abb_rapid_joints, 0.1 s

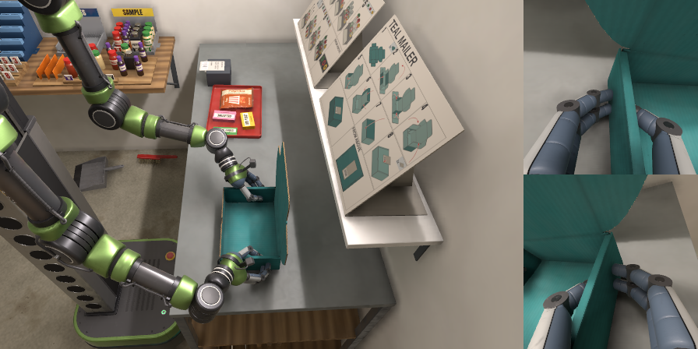R joints 22 2 71 76 -82 18, 570 -214 864, 76 35 -55, 27 -94 -23, 6, tips 0 -14 143, 12 9 144, -12 9 143. L joints -10 -1 81 64 -52 47, 575 47 854, 68 -20 -71, -15 -98 14, 4, tips 0 17 143, 12 -4 145, -12 -4 145. Torso joints 736. Base. Camera 517 -656 1806, 6 64 -77, 100 -6 2
T_ROB_R: MoveAbsJ [22.0,1.8,71.3,75.6,-82.4,17.7], vmax, fine, tool0;
T_ROB_R: g_MoveTo 5.9;
T_ROB_R: Set_thumb [0.0,-13.7,142.7];
T_ROB_R: Set_index [11.5,9.2,143.5];
T_ROB_R: Set_middle [-11.5,9.3,143.2];
T_ROB_L: MoveAbsJ [-9.6,-1.2,80.6,63.6,-51.6,47.4], vmax, fine, tool0;
T_ROB_L: g_MoveTo 4.5;
T_ROB_L: Set_thumb [0.0,17.5,142.5];
T_ROB_L: Set_index [11.5,-4.1,145.2];
T_ROB_L: Set_middle [-11.5,-4.1,145.3];
Set_torso [736.5];
Set_base [0.0,0.0,0.0];

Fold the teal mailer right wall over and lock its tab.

T_ROB_R: MoveAbsJ [21.9,1.2,72.8,76.1,-82.9,17.7], vmax, fine, tool0;
T_ROB_R: g_MoveTo 0.0;
T_ROB_R: Set_thumb [0.0,5.3,133.6];
T_ROB_R: Set_index [11.5,-3.1,138.5];
T_ROB_R: Set_middle [-11.5,-2.2,139.0];
T_ROB_L: MoveAbsJ [-9.1,-1.8,82.5,62.9,-52.6,48.5], vmax, fine, tool0;
T_ROB_L: g_MoveTo 0.0;
T_ROB_L: Set_thumb [0.0,-2.3,134.4];
T_ROB_L: Set_index [11.5,9.3,138.8];
T_ROB_L: Set_middle [-11.5,13.2,136.1];
